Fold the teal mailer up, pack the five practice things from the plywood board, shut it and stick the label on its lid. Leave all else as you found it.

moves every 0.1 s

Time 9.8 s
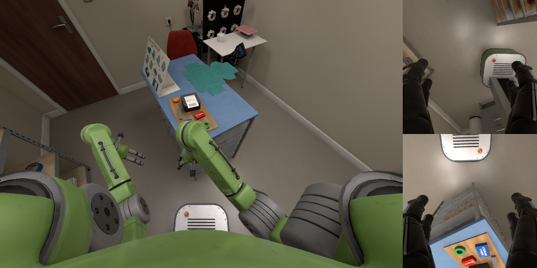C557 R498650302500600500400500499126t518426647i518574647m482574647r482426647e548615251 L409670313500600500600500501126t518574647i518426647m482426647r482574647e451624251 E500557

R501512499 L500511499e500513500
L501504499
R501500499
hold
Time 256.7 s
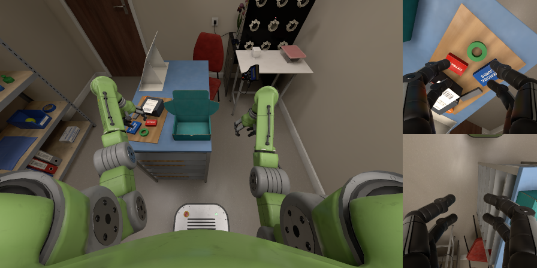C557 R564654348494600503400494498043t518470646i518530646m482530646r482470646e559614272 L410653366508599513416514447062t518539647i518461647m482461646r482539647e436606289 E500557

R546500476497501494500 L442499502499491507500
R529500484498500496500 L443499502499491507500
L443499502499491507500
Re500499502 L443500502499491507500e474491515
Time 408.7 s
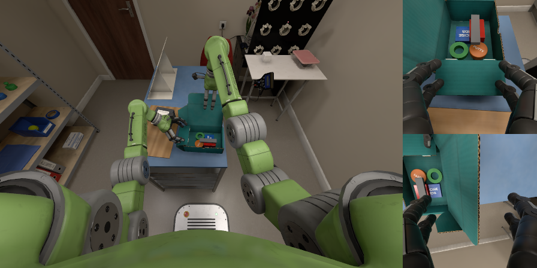C558 R515626385494599514506486599120t518432647i518568647m482568646r482432647e538588305 L477663353571571496493501400090t519553647i518447647m482447647r482553646e449612280 E500557

Lr500501500
R501499498 L501500498
L502500498
R501499498
R501499498
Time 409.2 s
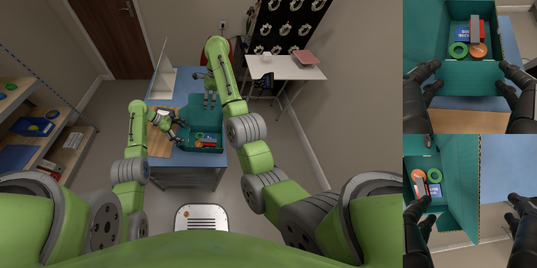C558 R515625385494599514506486599120t518432647i518568647m482568646r482432647e538588305 L477663352571571496493501400090t519553647i518447647m482447647r482553646e449612279 E500557

hold
hold
R502487490505498499500t500507500i500495500m500494500r500506500 L489494496498497498500t500494500i500505500m500505500r500494500
R504475479510497499500t500513500i500490500m500488500r500511500 L478488494496495496500t500489500i500511500m500511500r500488500
R508477465513494498500t500512500i500489500m500488500r500512500 L472484495495494494500t500489500i500511500m500512500r500488500
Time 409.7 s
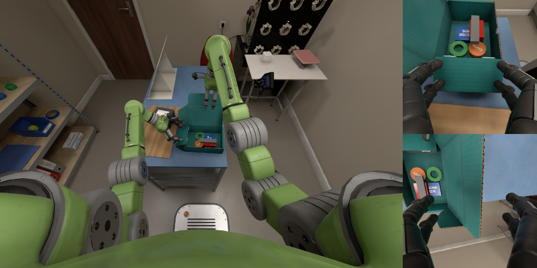C558 R515621381494598521504479598109t518438647i518563647m482563647r482437647e539590299 L473661351573568497497498400080t519547647i518452647m482451647r482548646e447611278 E500557

R511487455513492496500t500508500i500490500m500488500r500512500 L474484500494494494500t500493500i500512500m500512500r500488500
R512498453510489495500i500489500m500488500r500512500 L477485511493493494500t500496500i500511500m500511500r500489500
R512504457507487494500t500503500i500489500m500488500r500512500 L481486520493493493500t500497500i500505500m500505500r500495500
R510510466503485493500t500505500i500489500m500488500r500512500 L483487528493492492500t500496500i500505500m500505500r500495500
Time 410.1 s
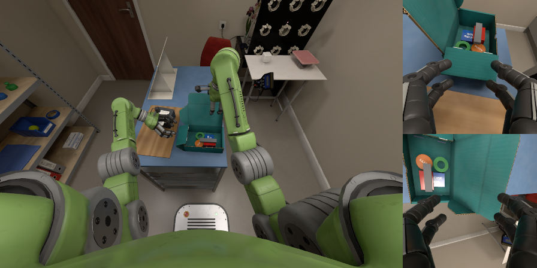C557 R520618365495593536489464592087t518447647i518550647m482548647r482452647e543602282 L464655356579561498506489401060t519540647i518464647m482464647r482535646e440606286 E500557

R508513474500483492500t500507500i500489500m500488500r500512500 L485489530492492493500t500495500
R506515478498482492500t500509500i500489500m500488500r500512500 L490491532492492493500t500495500
R505515479498482492500t500509500i500489500m500488500r500512500 L495493533493491493500i500505499m500505499r500496499
R506514479498482492500t500509500i500488500m500488500r500512500 L501497533493491493500t500490498i500516497m500515497r500485497
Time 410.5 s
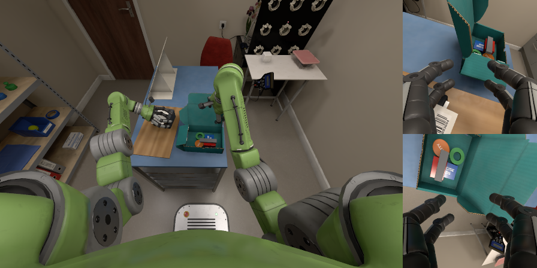C558 R523624355497593536463466586065t518456647i518537647m482534647r482466647e546608272 L459651369586551500514476404051t519534647i518467647m482467647r482533646e433600299 E500557

R506514480498481492500t500509500i500488500m500494500r500510500 L505500533494491493500t500499500i500499500m500499500r500501500
R506515480498481492500t500512500i500494500m500495500r500505500 L508502533494492494500i500496501m500496501r500504501
R506515481498482493500t500512500i500494500m500496500r500503500 L509502530495493495500
R507515483497482493500t500502499i500497499m500498499r500502499 L512502523497495497500
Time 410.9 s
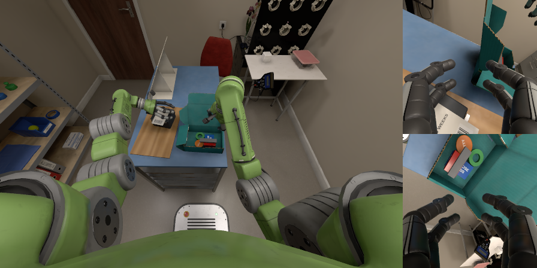C557 R525630348498594533438473574042t518470647i518527647m482526647r482475647e548613265 L461651382591542505521466408048t519533647i518468647m482468647r482532646e430596312 E500557

R508517486497482493500t500504499i500489498m500490498r500509498 L513503516
R509519489496482494500t500503500i500498500m500499500r500501500e502519500 L510502508e506520501
R510520492496482494500e502518502 Le504518496
R510520495496481495500t500501500i500502500m500502501r500497501e503509500 L502501498500499500500
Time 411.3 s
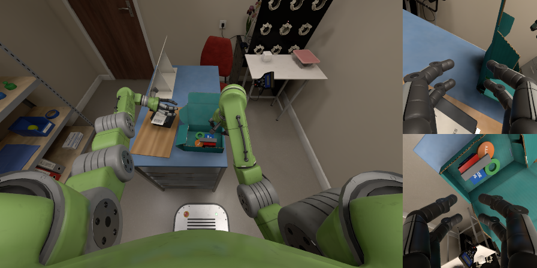C558 R528636343499596529419482556032t518474647i518522647m482522646r482478646e549618263 L464651387591541506522464409050t519533647i518467647m482467647r482533646e431599314 E500557

R510520497495481495500t500502500i500502500m500502500e504503498
R511522497495482495500m500501500r500499500
R511522497496482495500
R511522496496482495500
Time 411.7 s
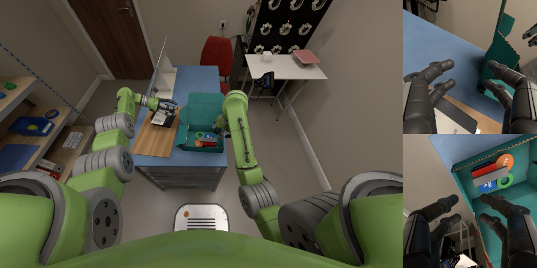C557 R532645342499598522406491533032t518475646i518524646m482524646r482476646e550620262 L464651387591541507523464409050t519533647i518467647m482467647r482533646e431599314 E500557

R510524496496482495500
R508528497497482495500
R506531498498483496500
R504521498499490497500
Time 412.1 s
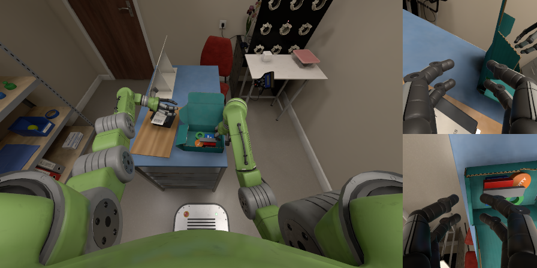C558 R535657341500599517400499509032t518476647i518524646m482524646r482476646e551626262 L464651387591541507523465409050t519533647i518467647m482467647r482533646e431599314 E500557

R502508499500496499500
hold
hold
L501498498
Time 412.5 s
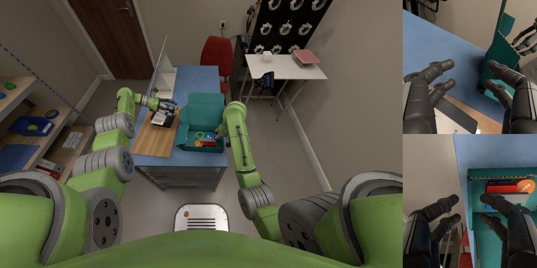C558 R536659341501599517400500505032t518476647i518524646m482524646r482476646e551627261 L464651387591541507523465409050t519533647i518467647m482467647r482533646e431599314 E500557

hold
R501505499t500502500i500497500m500498500r500503500
R501515499t500509497i500487496m500487496r500513496
R501524499t500502499i500497499m500497499r500503499
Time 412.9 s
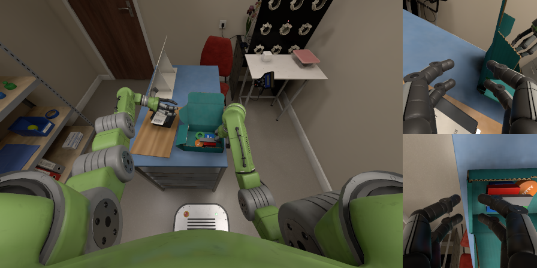C558 R536663341501599517400500505021t518481645i518517645m482518645r482483645e551629261 L464651387591541507523464409050t519533647i518467647m482467647r482533646e431599314 E500557

R501527499t500509497i500487496m500487496r500513496
R502521499t500497502i500506502m500505502r500494502
R501510499
Rm500508503
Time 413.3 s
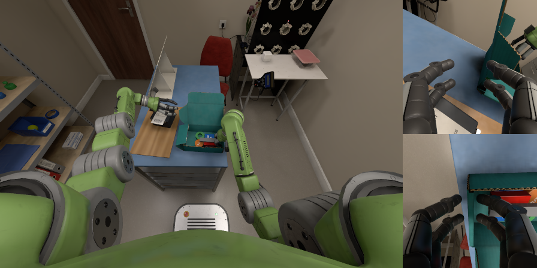C558 R536670341501599517400500505024t518479646i518520646m482519646r482480646e552632259 L464651387591541507523464409050t519533647i518467647m482467647r482533646e431599314 E500557

hold
Rt500505500i500496500m500496500r500504500
Ri500496500m500495500r500504500
Rt500505500i500496500r500504500
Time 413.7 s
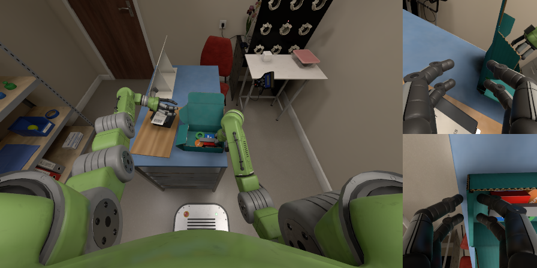C558 R536670341501599517400500505019t518483647i518518646m482518646r482482646e552632259 L464651387591541507523464409050t519533647i518467647m482467647r482533646e431599314 E500557

Rt500505500i500496500m500496500r500504500
Rt500505500i500496500m500495500r500504500
Rt500505500i500496500r500504500
Rt500505500i500496500m500495500r500504500
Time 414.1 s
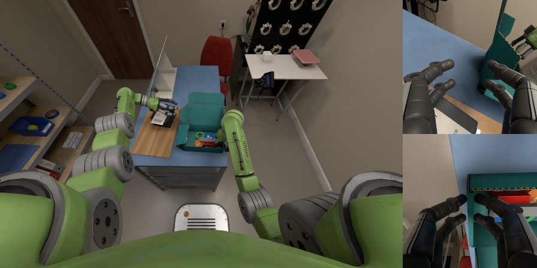C558 R536670341501599517400500505009t518489647i518514646m482513647r482486646e552632259 L464651387591541507523465409050t519533647i518467647m482467647r482533646e431599314 E500557

Rt500505500i500496500m500495500r500504500
Rt501500500i500496500m500500499r500504500
Rt500500499i500501500m500500499r500504500
Rr500505500
R501500499t500509497i500490496m500489497r500508497
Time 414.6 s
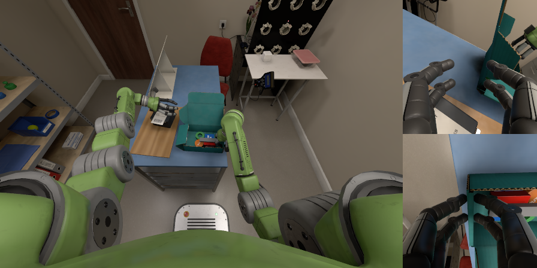C558 R536670341501599517400500505009t518489647i518514647m482513646r482490647e552632259 L464651387591541507523464409050t519533647i518467647m482467647r482533646e431599314 E500557

Rt500521490i500471485m500472486r500526485
Rt500530481i500458471m500458471r500539471
R501500499t500532478i500456467m500456466r500542467 L508499494500502500500
R501502499i500457468m500457467r500541468 L520500488499505498500e510506497
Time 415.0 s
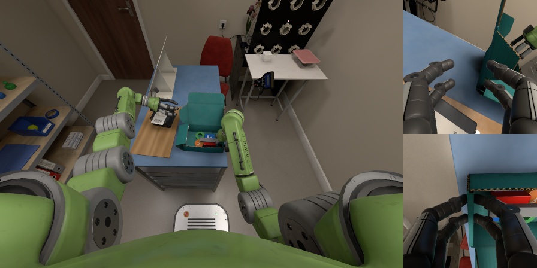C558 R536670341501599517400500505003t518492646i518511646m482511646r482492645e552632259 L466651386591541505521464409050t519533647i518467647m482467647r482533646e432599314 E500557

R501502499t500531479m500457468r500540469 L525499482499506498500e513516493
Re500504501 L519496480e512522483
L515493481
R500502499 L515494482
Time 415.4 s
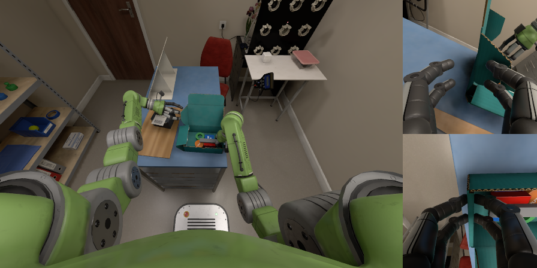C557 R536672342500599517400500505002t518492646i518511646m482511646r482492645e552635259 L474651379592540501517464408049t519533647i518467647m482467647r482533646e437609307 E500557

L519494485
L522495488
L524497492t500498499i500504499m500504499r500497499
L525499496t500490498i500515497m500514497r500486497
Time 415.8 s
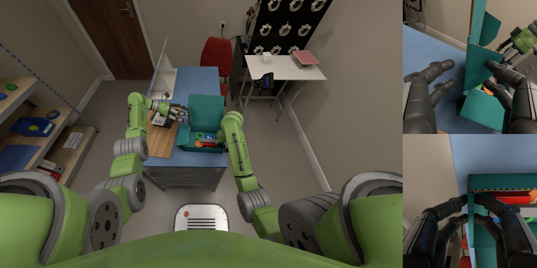C557 R536672342501599517400500505002t518493646i518511646m482511646r482492645e552635260 L482650376592540501517463408046t519531646i518469646m482469646r482531646e442615301 E500557

L522500498t500482495i500527492m500526492r500474493
L516500499t500472490i500539483m500539483r500461484
L510500500t500479493i500527488m500529488r500473489
L509500500t500483494i500516494m500523491r500483493
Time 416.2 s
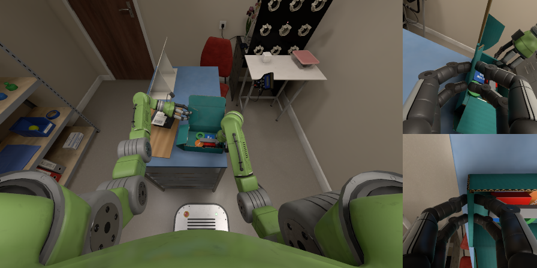C557 R536672342501599517400500505002t518492646i518511646m482510646r482492645e552635259 L488650376592540501516464408001t519513642i518496638m482489640r482504638e445616300 E500557

L510500499i500509499m500519494
L511501498t500491498i500503501m500514497r500493499
R499502499 L511502498t500486494i500511496m500522491r500487494
L509503498t500487494i500510495m500521491r500489494
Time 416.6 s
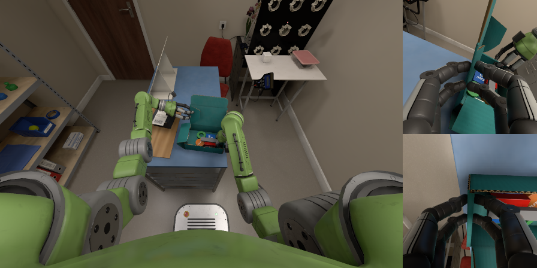C557 R537672341501599517400500506002t519492646i518511645m482509645r482490646e552635259 L490650377592540501516465408002t518513643i518495641m482487642r482502639e446616300 E500557

Rm500460470r500541470 L507503499t500482491i500517491m500529485r500483490
L507504499t500481490i500518490m500530484r500482488
Lt500481490i500518489m500531483r500481487
L507504498t500481490i500520489m500532483r500480486
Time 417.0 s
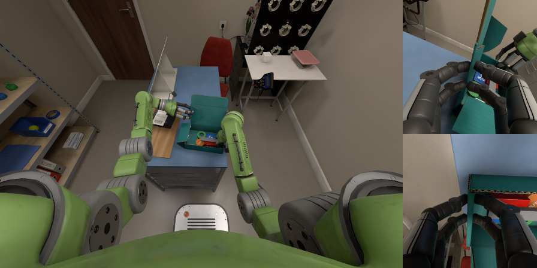C557 R537672341501599517400500506002t519492646i518511646m482509645r482490646e552635259 L490650377592540501516465408001t518512643i518495641m482488642r482502639e446616301 E500557

L507504499t500480489i500520488m500533482r500479485
L508504499i500521487m500534481r500478484
Lt500479488i500522486m500534480r500477483
Lt500478487i500523485m500535479r500476481
Lt500489495i500512494m500520492r500487492
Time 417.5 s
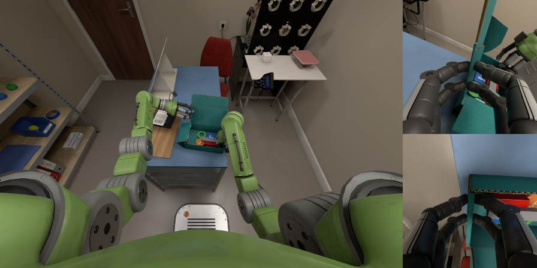C557 R537672341502599517400500506002t519493646i518511646m482508645r482490646e552635259 L491650378592540501516465408000t518511643i518495641m482487642r482502639e447615302 E500557

Lt500501500i500501500m500501500r500500501
Li500499500m500500501r500501500
Lt500501500i500499500m500499500r500502500
L505502498t500502500i500498500m500500499r500503500
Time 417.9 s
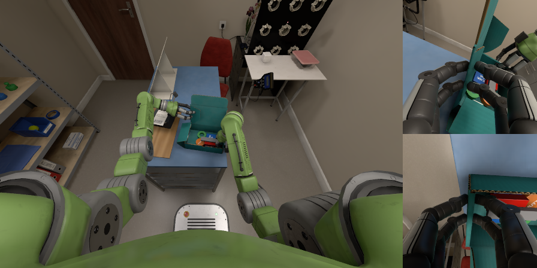C557 R536672341501599517400500506002t519493645i518511646m482508645r482490646e552635259 L491651378592540501516464408005t518513643i518492642m482483643r482503639e447616302 E500557

Lt500503501i500498500m500500499r500504501
Lt500512502i500485502m500492501r500515504
Lt501515503i500480504m500488503r500518506
Lt501516503i500482504m500486503r500518505
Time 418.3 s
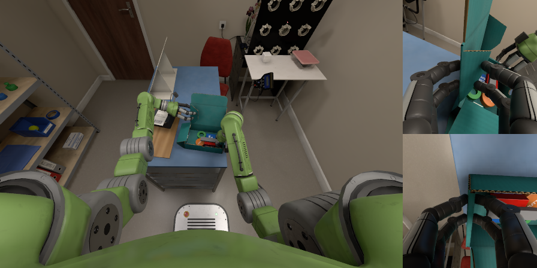C557 R536672342501599517400500506002t519493645i518511646m482509645r482490646e552635260 L492651378592539501516463408033t518527645i518478645m482475645r482518644e447616302 E500557

Lt501512502i500491502m500491502r500512503
L495499499t500510501i500496501m500497501r500509502
L486498498t500506501m500501501
L478498497t500505501i500497501m500500501r500505501
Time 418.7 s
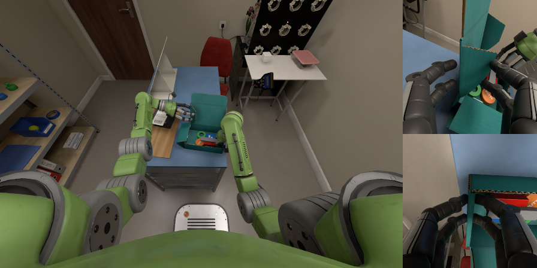C557 R536672342501599517400500506002t519493645i518511646m482509645r482490646e551635259 L488651377592539501517463408051t519538647i518472646m482469647r482528646e445616301 E500557

L475498496t500501500
L474498497t500496499
Rr500542469 L472498497t500494499
L469498498t500493500
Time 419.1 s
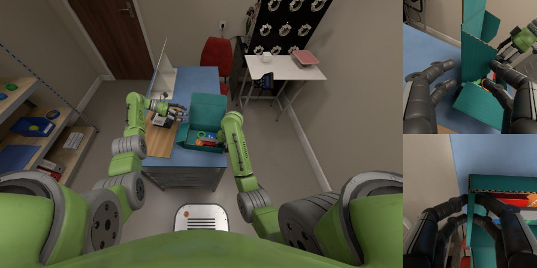C557 R536672342501599517400500506002t519493645i518511646m482509645r482490645e552635259 L477650376592539501517463408050t519535647i518470647m482469647r482530647e441614302 E500557

L468498498t500495500m500500499
L475498498t500496500
L488499498
hold
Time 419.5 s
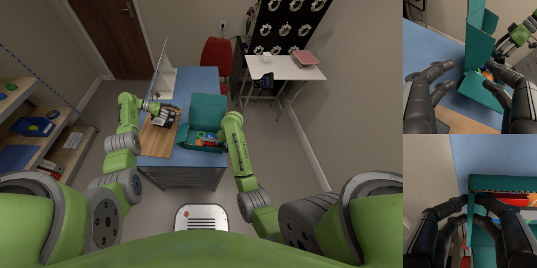C557 R536672342501599517400500506002t519493645i518511646m482509645r482490645e552635259 L469650376592539501517463408045t519531647i518470647m482469646r482531647e436611303 E500557

L501499499
hold
L500499498503503500500t500505500i500494500m500495500r500505500
L498499496509507501500
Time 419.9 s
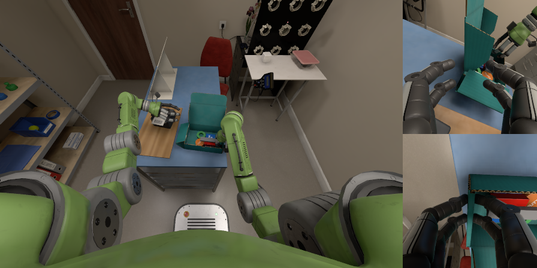C557 R536672342501599517400500506002t519493645i518511646m482509645r482490645e552635259 L469650375592539500514466407050t519533647i518467647m482467646r482532647e436610303 E500557

L496499494514510501500r500505500
L496500493516512501500i500498500
L496500493516512502500
L497499494515512502500
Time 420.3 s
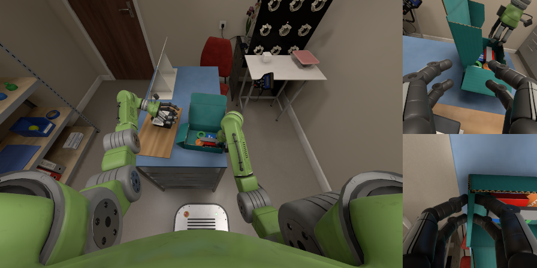C557 R536672342501599517400500506002t519493645i518511646m482509645r482490645e552635259 L467650373590542494499488401055t519536647i518464647m482464646r482536647e435610305 E500557

L496500493515512502500
L496499493515512502500
L497499493516512502500
L498500493515512501500
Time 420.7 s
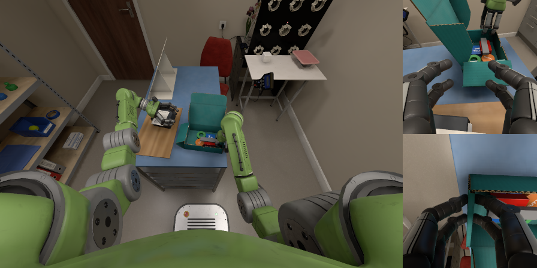C557 R536672342501599517400500506002t519493645i518511646m482509645r482490645e552635259 L465650370588547489482509402055t519536647i518464647m482464646r482536647e435609305 E500557

L499501492515512501500
L500502492515512502500
L501502492516512502500
L501503492516512502500
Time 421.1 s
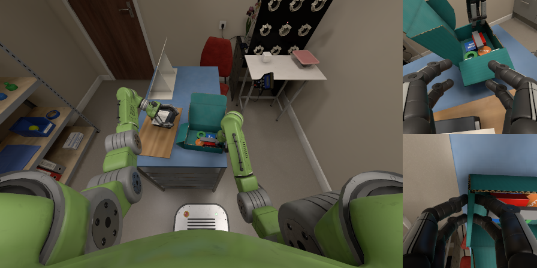C557 R536672342501599517400500506002t519493645i518511646m482509645r482490645e552635259 L465651367584552485466530411055t519536647i518464647m482464646r482536647e436610304 E500557

L501502492515511501500
L501503491515511501500
L501502491515512502500
L501502492515512502500
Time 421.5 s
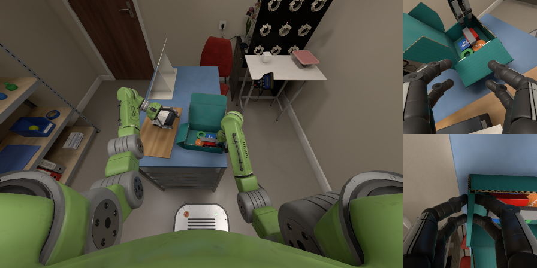C557 R536672342501599517400500506002t519493645i518511646m482509645r482490645e552635259 L465653364580558483451546426055t519536647i518464647m482464646r482536647e438613301 E500557

L502502492515512501500
L502503491515512501500
L501503491516512502500
L501502492516512502500
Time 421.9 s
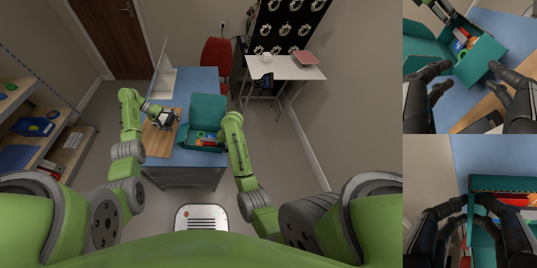C557 R536672342501599517400500506002t519493645i518511646m482509645r482490645e552635259 L465654361576563484439559447055t519536647i518464647m482464646r482536647e440617298 E500557

L501503492515512501500
L502503492515512501500
L504505491515512502500
L507506491515511502500
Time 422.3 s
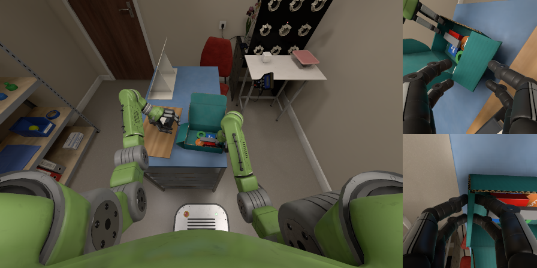C557 R536672342501599517400500506002t519493645i518511646m482509645r482490645e552635259 L466656358571569486431566472055t519536647i518464647m482464646r482536647e442621294 E500557

L509508492515512501500
L511509493515512501500
L511510493515512502500
L511510492516511502500
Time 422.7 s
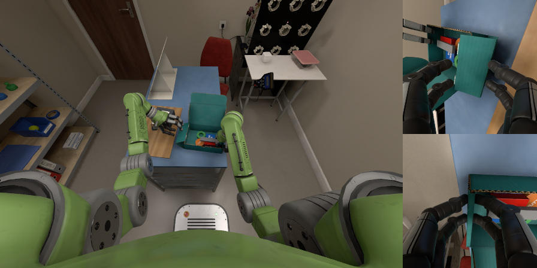C557 R536672342501599517400500506002t519493645i518511646m482509645r482490645e552635260 L470660356568573489427568499055t519536647i518464647m482464646r482536647e445627289 E500557

L509507493512509501500
L505503496506505500500
L501500499
hold
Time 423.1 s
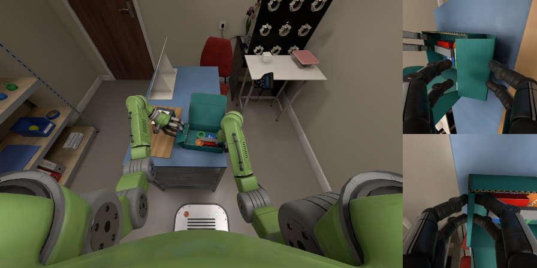C557 R536672342501599517400500506002t519493645i518511646m482509645r482490645e552635260 L472662355567574491426567509055t519536647i518464647m482464646r482536647e447631286 E500557

Rt499531479i501456468m501460470r501542470
hold
hold
L499499500
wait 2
